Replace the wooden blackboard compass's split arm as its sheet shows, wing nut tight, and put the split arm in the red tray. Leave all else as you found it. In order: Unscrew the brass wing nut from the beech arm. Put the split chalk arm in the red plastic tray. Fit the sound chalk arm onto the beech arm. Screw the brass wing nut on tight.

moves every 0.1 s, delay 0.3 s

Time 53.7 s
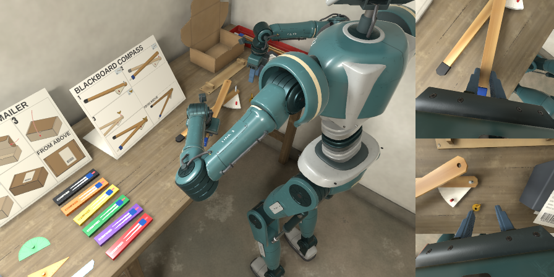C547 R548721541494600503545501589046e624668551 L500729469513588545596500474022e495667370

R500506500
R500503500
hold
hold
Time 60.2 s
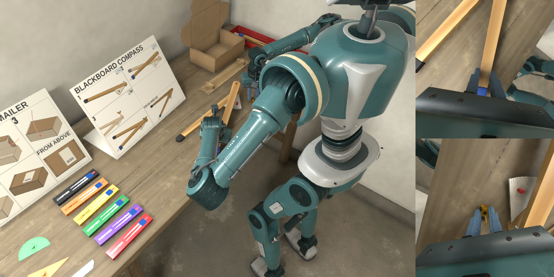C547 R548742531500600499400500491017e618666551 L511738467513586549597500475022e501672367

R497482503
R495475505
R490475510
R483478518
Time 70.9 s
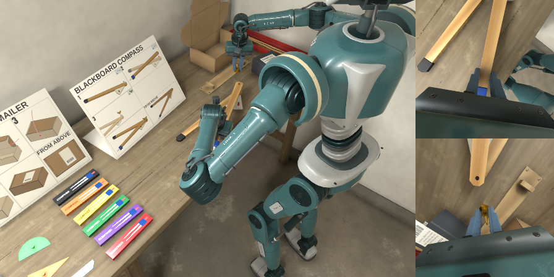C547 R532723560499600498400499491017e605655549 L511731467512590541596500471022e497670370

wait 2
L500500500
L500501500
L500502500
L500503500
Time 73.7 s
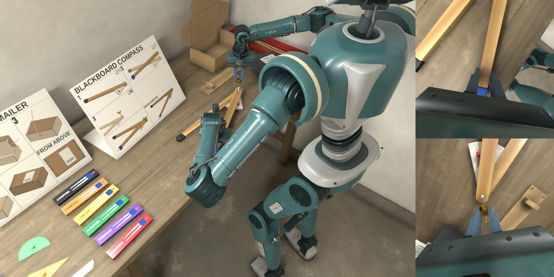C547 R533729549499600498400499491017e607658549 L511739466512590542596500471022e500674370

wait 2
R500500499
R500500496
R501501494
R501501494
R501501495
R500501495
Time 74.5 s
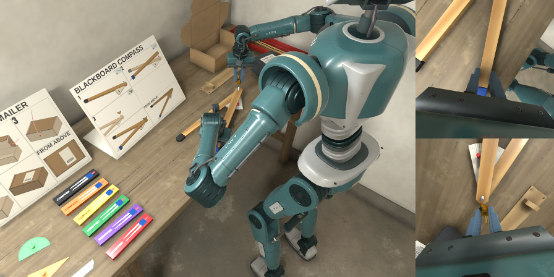C547 R533729548499600498400499491017e607659549 L511739466512590542596500471022e500674370

R500501495
R500500494
R501500494
R501501494
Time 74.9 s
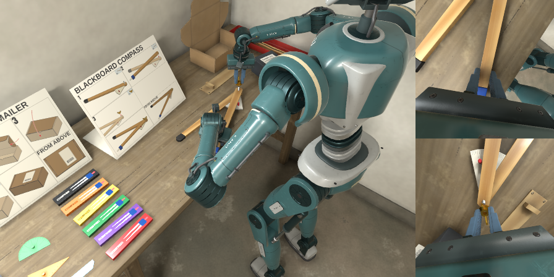C547 R533730545499600498400499491017e607659549 L511739466512590542596500471022e500674370

R500501496
R500502498
R500503500
R500504500
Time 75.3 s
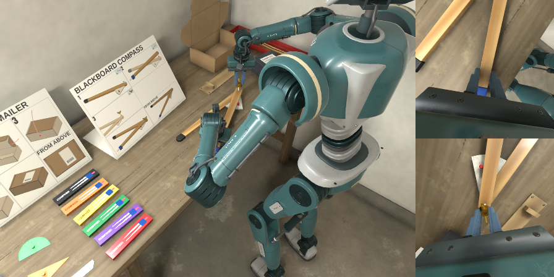C547 R534730543499600498400499491017e607659549 L511739466512590542596500471022e500674370

R500505500
R500506500
R500506500
R500506500
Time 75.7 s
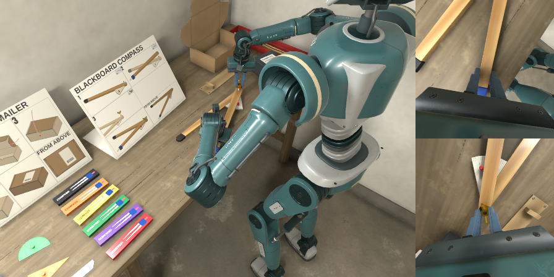C547 R534731542499600498400499491017e607660549 L511739466512590542596500471022e500674370

R500505500
R500503500
R500502500
hold
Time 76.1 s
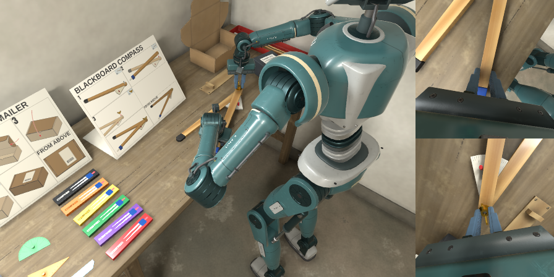C547 R534734542499600498400499491017e607661548 L511739466512590542596500471022e500674370

hold
R500502500500514500500 L500503500
R500502500500529499500 L500505500
R500502500500542499500 L500506500
R500502500500551499500 L500508500
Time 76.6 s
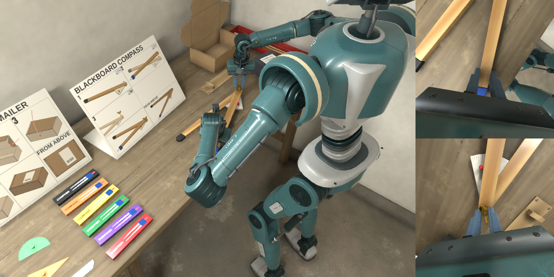C547 R534734542499600498400499493017e607661548 L511739466512590542596500471022e500674370

R500502500500553499500
R500502500500551499500
R500502500500539499500
R500502500499525499531
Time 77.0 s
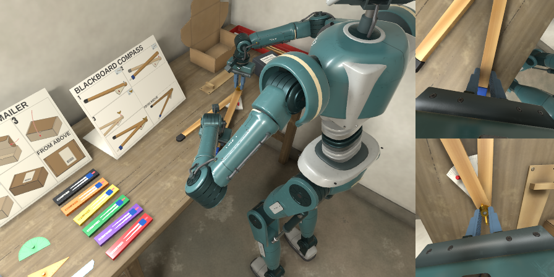C547 R534734542499600499417500555017e607663547 L511739466512590542596501471022e500674370

R500502500499513499500
hold
hold
hold
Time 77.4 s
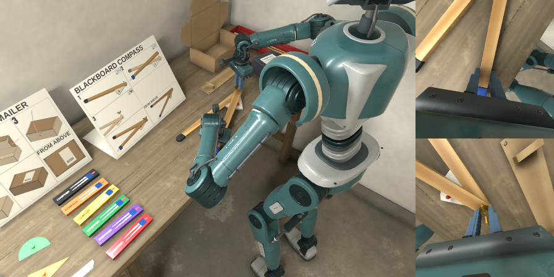C547 R533735542499600499451501587017e607665547 L511739466512590543596501471022e500674370

hold
R500500500
R501500497
R504499496500499500500
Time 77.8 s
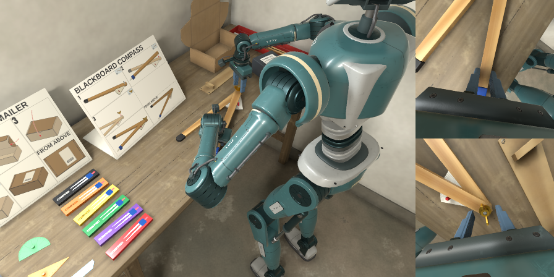C547 R534735542500600498455501589048e607665546 L511739466512590543596501471022e500674370

R509499501500496500500
R514500505500493500500
R520501501500492500500
R523501492500491500500e523504507
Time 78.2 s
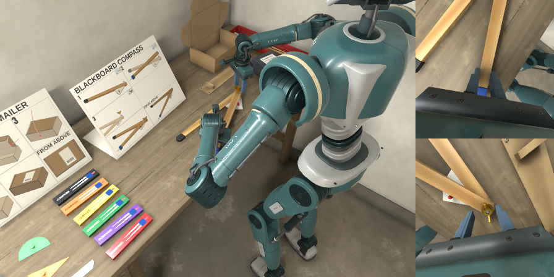C547 R534735541499600498454501589048e608665547 L511739466512590543596501471022e500674370

R517501482500491500500 L500508499
R506500476500491500500
R494500476499491499500
R484501482499491499500
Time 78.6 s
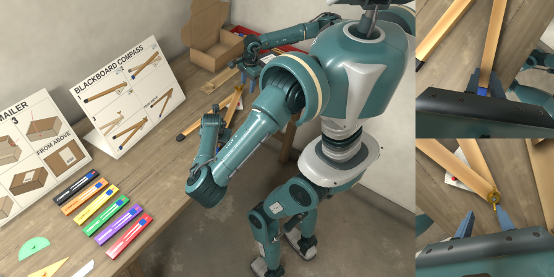C547 R544735540499600499443500582049e616665550 L511739466512590543596501471022e500674370

R477501490499491500500
R473500498500491500500
R478500512500491500500
R485500523500491501500
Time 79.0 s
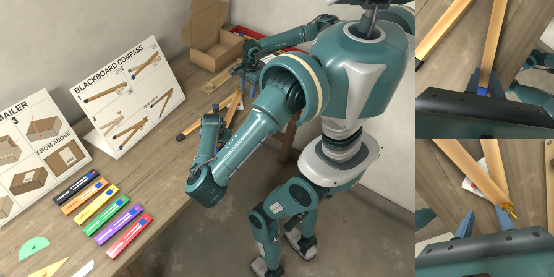C547 R541735531500600498432501574048e614666549 L511739466512590543596501471022e500674370

R498500528500491501500
R510500526500491500500
R519500523500491500500
R525500519501492500500
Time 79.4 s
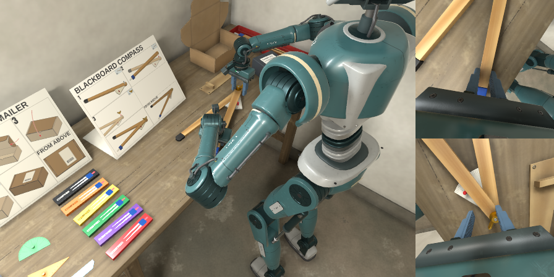C547 R533735537500600498423501564047e606665546 L510739467512589543596501472022e500674370

R527501505501492500500
R524501490500491500500
R513501481500491499500
R501501475499491499500
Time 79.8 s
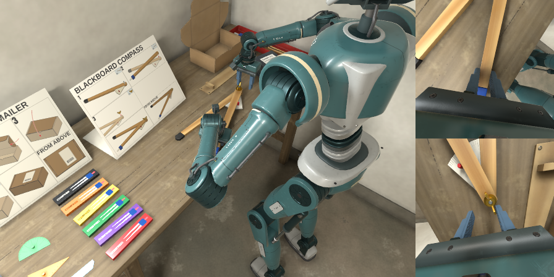C547 R541734545499600499415500553048e614663550 L511739467512589543596501471022e500674370

R490501474499491500500
R482501473498490500500
R477501489499491500500
R474501503500491500500
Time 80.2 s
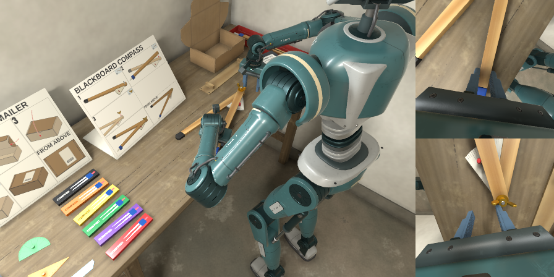C547 R547734540500600500410500544048e619663552 L511740467513590542595501470022e500674370

R479500517500491500500
R489499526500491500500
R499500530500491501500
R507500529500491501500
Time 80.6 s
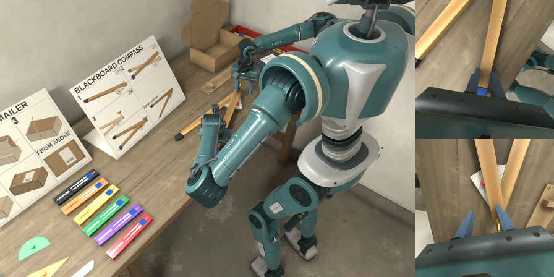C547 R537735535500600498404500529047e610664548 L510740467512590543596501472022e500674370

R517500524501492500500
R525500513500492500500
R525501498500491500500
R521501487500491500500
